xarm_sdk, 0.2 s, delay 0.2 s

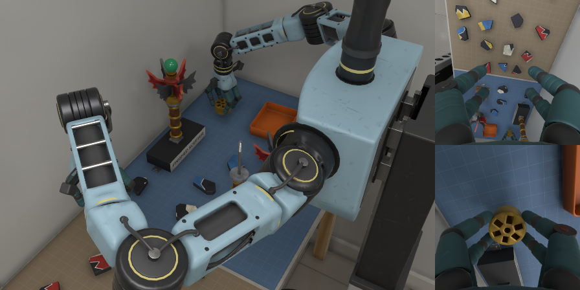R 533 -376 67, 0 0 -100, -97 23 0, 38, tips 19 -27 131, 19 27 131, -19 28 131, -19 -28 131. L 403 329 371, 0 0 -100, 99 15 0, 56, tips 18 36 131, 19 -36 131, -19 -36 131, -19 36 131. Base. Camera -102 767 1107, 36 -63 -68, -87 -50 0
right.set_servo_cartesian([532.6, -375.7, 67.5, -179.8, -0.2, -103.5])
right.set_gripper_position(288)
right.move_thumb(18.8, -27.1, 130.9)
right.move_index(18.6, 27.0, 130.8)
right.move_middle(-18.6, 27.6, 131.1)
right.move_ring(-18.6, -27.7, 131.1)
left.set_servo_cartesian([403.0, 329.0, 370.5, -180.0, 0.1, 98.7])
left.set_gripper_position(425)
left.move_thumb(18.3, 36.0, 130.8)
left.move_index(18.6, -36.0, 131.3)
left.move_middle(-18.6, -36.0, 130.9)
left.move_ring(-18.6, 36.1, 131.1)
base.move(0.0, 0.0, 0.0)

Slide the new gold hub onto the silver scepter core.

right.set_servo_cartesian([496.5, -340.2, 177.8, -180.0, -0.1, -103.5])
right.set_gripper_position(168)
right.move_thumb(18.7, -23.3, 130.2)
right.move_index(18.6, 21.2, 130.0)
right.move_middle(-18.6, 22.4, 130.2)
right.move_ring(-18.6, -22.2, 130.2)
left.set_servo_cartesian([402.8, 329.0, 370.7, -180.0, 0.1, 98.7])
left.set_gripper_position(427)
left.move_thumb(18.3, 36.8, 130.7)
left.move_index(18.6, -36.8, 130.8)
left.move_middle(-18.6, -35.2, 131.0)
left.move_ring(-18.6, 35.3, 131.3)
